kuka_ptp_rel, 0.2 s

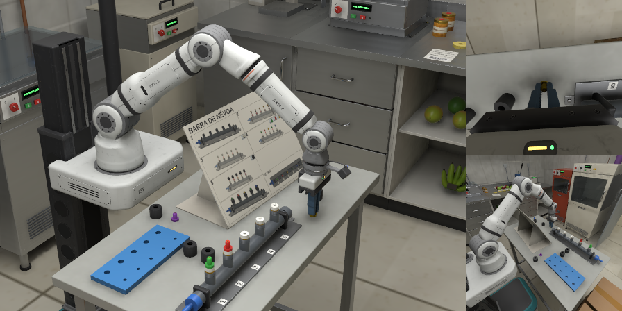R joints -9 46 84 0 50 9, 671 100 21, -1 0 -100, 0 -100 0, 11. Torso joints 495. Camera 1303 -1326 987, -47 75 -46, 85 53 -1

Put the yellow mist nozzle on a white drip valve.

PTP_REL {A1 0.42, A2 -0.94, A3 -0.14, A4 0.01, A5 1.05, A6 -0.43}
GRIP(7.4)
